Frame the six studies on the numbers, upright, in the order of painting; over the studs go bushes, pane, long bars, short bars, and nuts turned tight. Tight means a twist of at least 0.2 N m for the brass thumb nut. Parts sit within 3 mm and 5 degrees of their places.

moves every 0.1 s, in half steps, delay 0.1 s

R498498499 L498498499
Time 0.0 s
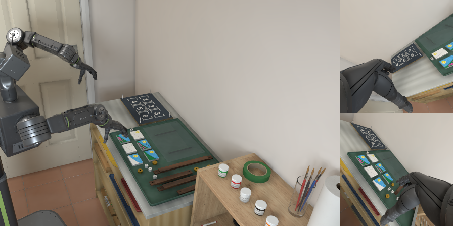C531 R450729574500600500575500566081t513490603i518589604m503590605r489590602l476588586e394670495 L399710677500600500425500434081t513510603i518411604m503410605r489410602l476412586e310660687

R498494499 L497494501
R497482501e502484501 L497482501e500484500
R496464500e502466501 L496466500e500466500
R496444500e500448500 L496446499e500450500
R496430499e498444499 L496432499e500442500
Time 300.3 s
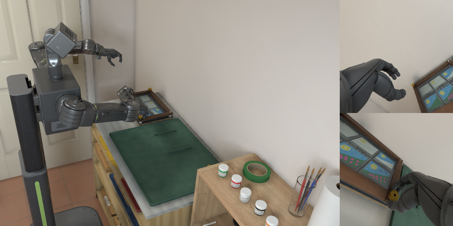C531 R471772689500600500595500530030t514518604i521560605m506560605r491536547l481535542e462713608 L431707734536591522423542453033t513484604i520438606m505438605r492466556l482467550e323688715

Rr501497504l501497504
Rr500498504l501499505
R500482496r500501503e507476505
R503460493r500501503e516452504
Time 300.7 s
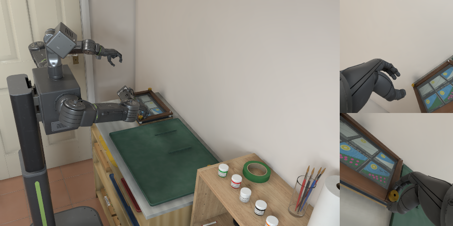C531 R471772689500600500595500530034t513516604i520562605m506562605r491534553l482533548e462713608 L431707734536591522423542453033t513484604i520438606m505438605r492466556l482467550e323688715

R520450476500502500500r500500502l500500502e533442487
R544454453e549448463
R573470421500504500500e564462433
R600484397500506500500e573446417
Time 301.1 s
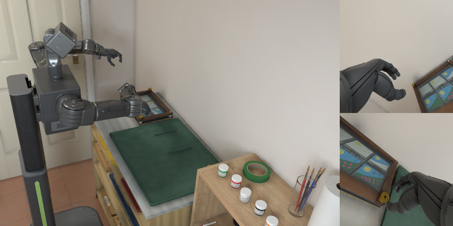C531 R477765684500600500596500529034t513516604i520562605m506562605r492534555l482533550e469704603 L431707734536591522423542453033t513484604i520438606m505438605r492466556l482467550e323688715

R617492380500506500500e573438399 L500498496
R624496372500508500500e566444395
R626498368499508502500e557462385
R626500368499508502500e547478383
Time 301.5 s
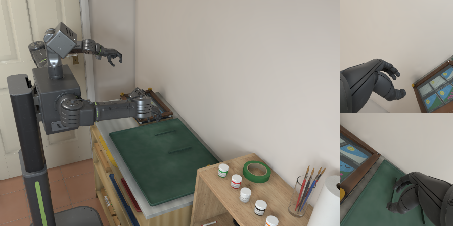C531 R493764668500600501597499526034t513516604i520562605m506562605r492534555l482533550e478697591 L431707734536591522423542453033t513484604i520438606m505438605r492466556l482467550e322688715

R627498369e537484386
R627498369498506499500e528490389
R627498369498508499500e519500394
R626498368498508499500
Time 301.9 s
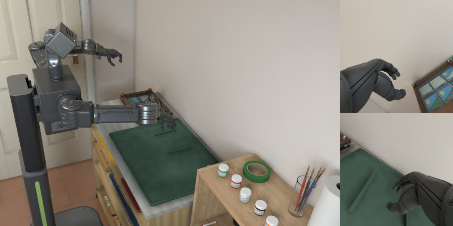C531 R516764645500600500598500522034t513516604i520562605m506562605r492534555l482533550e486694568 L431707734536591522423542453033t513484604i520438606m505438605r492466556l482467550e322688715

R626498368500508500500
R627498369500508500500
R627498369501508498500e499502429
R627498369501508498500e497502441
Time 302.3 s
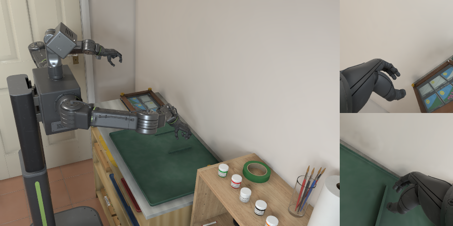C531 R537764625499600500598501518034t513516604i520562605m506562605r492534555l482533550e487695553 L431707734536591522423542453033t513484604i520438606m505438605r492466556l482467550e322688715

R627498369e498502456
R627500369501506498500e498508471
R618514376501506498500
R608534387501508498500
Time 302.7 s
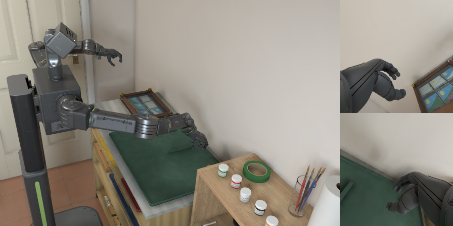C531 R557765605499600500599501515034t513516604i520562605m506562605r492534555l482533550e486696547 L431707734536591522423542453033t513484604i520438606m505438605r492466556l482467550e322688715

R579548417
R551552447
R523540473
hold
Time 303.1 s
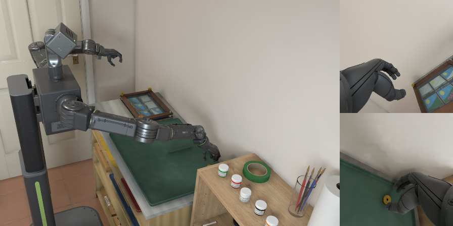C531 R568772594500600500599500512034t513516604i520562605m506562605r492534555l482533550e486702550 L431707734536591522423542453033t513484604i520438606m505438605r492466556l482467550e322688715

hold
hold
hold
hold
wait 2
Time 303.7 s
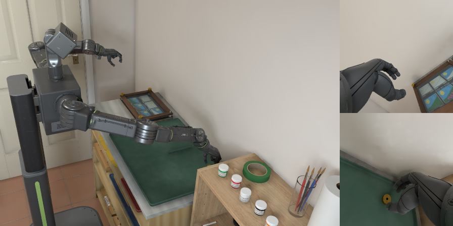C531 R568774594500600500599500512034t513516604i520562605m506562605r492534555l482533550e486703551 L431707734536591522423542453033t513484604i520438606m505438605r492466556l482467550e322688715

R497500501
hold
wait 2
R496506499
R496516499
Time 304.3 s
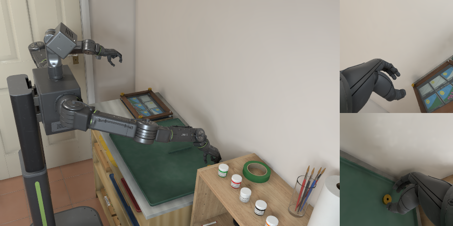C531 R568774594500600500599500512034t513516604i520562605m506562605r492534555l482533550e486703551 L431707734536591522423542453033t513484604i520438606m505438605r492466556l482467550e322688715

R496530499
R496538499
R498538499
R496532499
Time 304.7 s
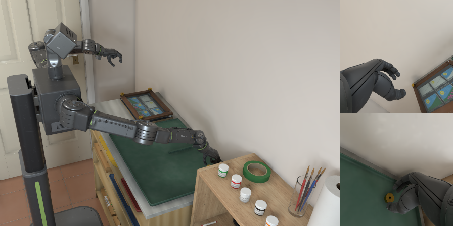C531 R568778594500600500599500512034t513516604i520562605m506562605r492534555l482533550e485707553 L431707734536591522423542453033t513484604i520438606m505438605r492466556l482467550e322688715

R496520499
R496510499
hold
hold
